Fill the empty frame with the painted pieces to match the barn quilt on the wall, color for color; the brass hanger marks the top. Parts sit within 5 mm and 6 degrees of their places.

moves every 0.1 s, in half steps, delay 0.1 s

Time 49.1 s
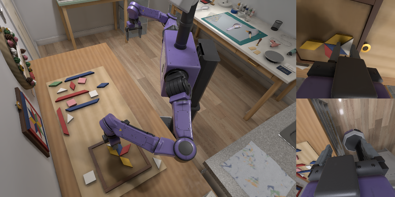C550 R485687556500600500589500545094e555663591 L470723353500600500450500587034e549668325

L500502500500500500507
hold
hold
hold
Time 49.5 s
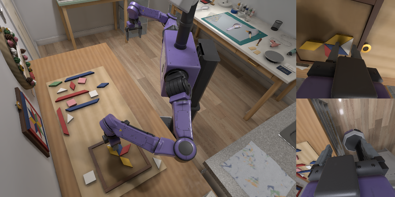C550 R485687556500600500589500545094e555663591 L470724353500600500450500587041e549668325

hold
L502480501
L499462504500498500507
L492450526500496500500
L483454556500492500500
L473464592500488500500
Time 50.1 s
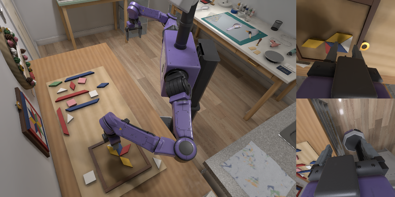C550 R485687556500600500589500545094e555663591 L470719353500600500449500586048e549667325

L465476618500486500500
L460486634500486500500
L458492640500486500500
L458496645503486499500
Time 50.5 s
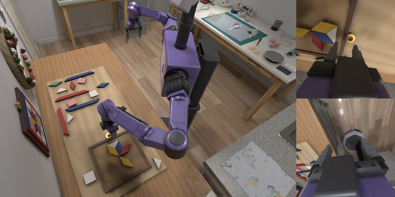C550 R485687556500600500589500545094e555663591 L465715369500600499444501583048e535648324

L457498646502486501500
L457500649504486501500e373418596
L457500649503488502500e382438604
L457500649503488502500e391458608
